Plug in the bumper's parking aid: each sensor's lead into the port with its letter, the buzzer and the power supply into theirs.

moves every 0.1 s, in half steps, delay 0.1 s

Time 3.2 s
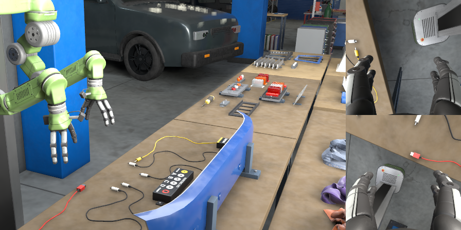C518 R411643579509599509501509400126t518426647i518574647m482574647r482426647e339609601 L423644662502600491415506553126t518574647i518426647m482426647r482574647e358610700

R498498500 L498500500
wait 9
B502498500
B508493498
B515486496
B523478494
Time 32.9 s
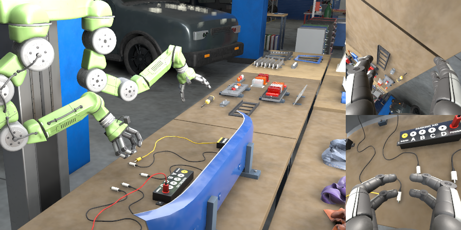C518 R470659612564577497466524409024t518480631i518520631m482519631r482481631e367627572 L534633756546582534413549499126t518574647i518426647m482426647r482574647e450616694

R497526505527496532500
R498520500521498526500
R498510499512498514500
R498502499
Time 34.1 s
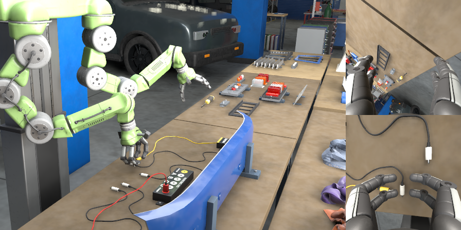C518 R472671617519598508456516411024t518480631i518520631m482519631r482481631e387625585 L534633756546582534413549499126t518574647i518426647m482426647r482574647e449615693

R507520504489500530500
R505520503491500523500
R500524502495500512500
R498526500
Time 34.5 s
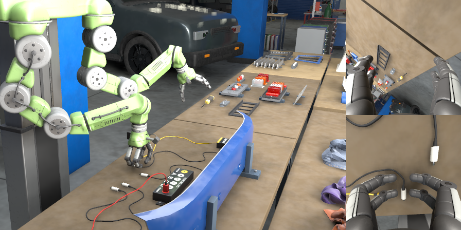C518 R473675618500600500455500411024t518480631i518520631m482519631r482481631e401622591 L534633756546582534413549499126t518574647i518426647m482426647r482574647e449615693

R492518502500500500500
R487504505
R481500507
R483500506
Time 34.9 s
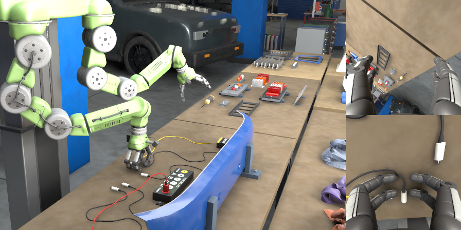C518 R472678619500600500455500411023t518481631i518520631m482519631r482481631e401623591 L534633756546582534413549499126t518574647i518426647m482426647r482574647e449615693

R488500503
hold
hold
Rt500504500i500497500m500497500r500503500
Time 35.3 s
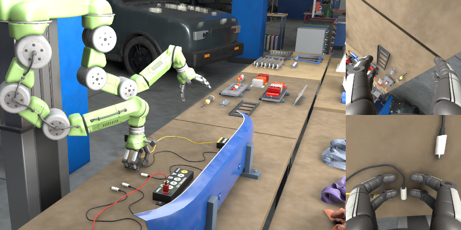C518 R470678620500600500455500411023t518481631i518520631m482519631r482481631e399623590 L534633756546582534413549499126t518574647i518426647m482426647r482574647e449615693

Rt500506500i500495500m500495500r500505500
Rt500506500
Ri500495500m500495500r500505500
Rt500502500i500495500m500495500r500505500
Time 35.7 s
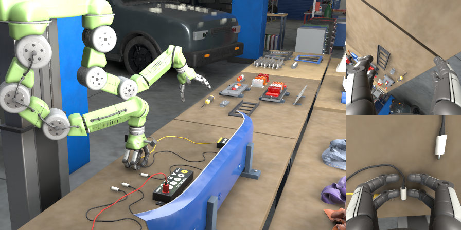C518 R470678620500600500455500411013t518486630i518515630m482515631r482485630e399623590 L534633756546582534413549499126t518574647i518426647m482426647r482574647e449615693

Rt500502500i500495500m500495500r500505500
Rt500503500i500495500m500500499r500500499
Rt500504500i500495500m500501500r500499500
Rt500504500i500495500
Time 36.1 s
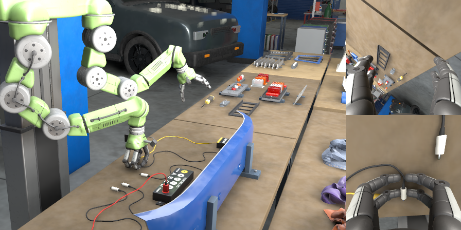C518 R470678620499600500455500411005t518489631i518510631m482513631r482487631e399623590 L534633756546582534413549499126t518574647i518426647m482426647r482574647e449615693

Rt500504500i500495500
Rt500504500i500495500
Rt500504500i500494500
Rt500502499i500499499
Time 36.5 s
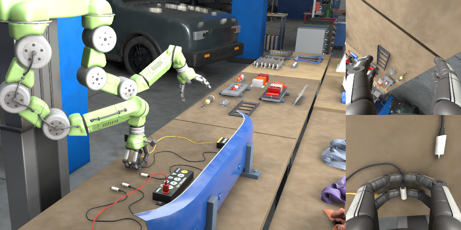C518 R470678620500600500455500411000t519492631i518507632m482514631r482486631e399623590 L534633756546582534413549499126t518574647i518426647m482426647r482574647e449615693

Rt500509493i500485490m500485492r500515492
Rt500518485i500473477m500473480r500528480
Rt500524478i500466465m500467469r500534469
Rt500523480i500467467m500468471r500533470
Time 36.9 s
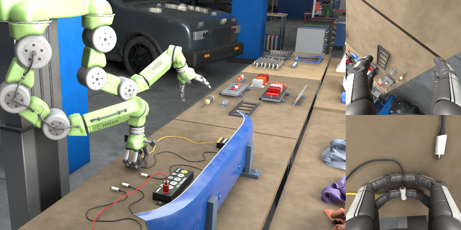C518 R470678620499600500455500411000t519494630i518505630m482511629r482489630e399623590 L534633756546582534413549499126t518574647i518426647m482426647r482574647e449615693

Rr500532472
Ri500468469m500468473
hold
hold
R500480498500502498500r500532473
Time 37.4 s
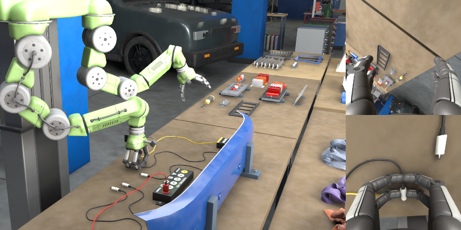C518 R470678620499600500455500411000t519495629i518505630m482511629r482489629e399624590 L534633756546582534413549499126t518574647i518426647m482426647r482574647e449615693

R499462496497502495500
R500454494488504484500
R501454487479508474500
R507452478473512466500
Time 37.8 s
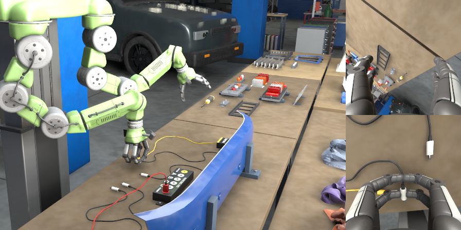C518 R471671619507600494452498412000t519495629i518505630m482511629r482489629e398622590 L534633756546582534413549499126t518574647i518426647m482426647r482574647e449615693

R511450470470514462500
R517452461467514459500
R523458451465514457500
R527466442465514457500
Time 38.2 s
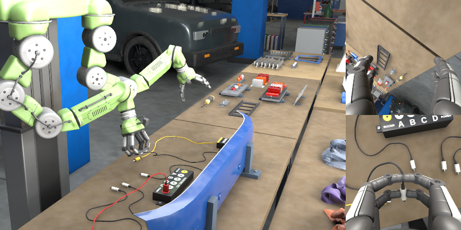C518 R475661611533590470443494418000t519495629i518505630m482511629r482489629e392622589 L534633756546582534413549499126t518574647i518426647m482426647r482574647e449615693

R530472439465514457500
R532478432463514458500
R536484429462514456500
R539492426464514455500
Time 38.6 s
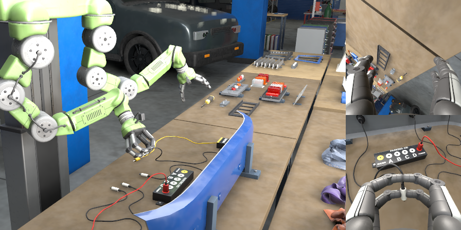C518 R482654596553565445432493427000t519495629i518505630m482511629r482489629e388624586 L534633756546582534413549499126t518574647i518426647m482426647r482574647e449615693

R543498423464512455500
R544502421464510455500
R545508423466510457500
R542510430469510460500
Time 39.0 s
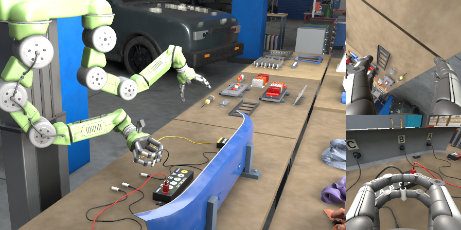C518 R492653580563530428425498434000t519495629i518505630m482511629r482489629e387629585 L534633756546582534413549499126t518574647i518426647m482426647r482574647e449615693

R538512437473508466500
R533514444479504474500
R529514450487502483500
R524512457493502489500
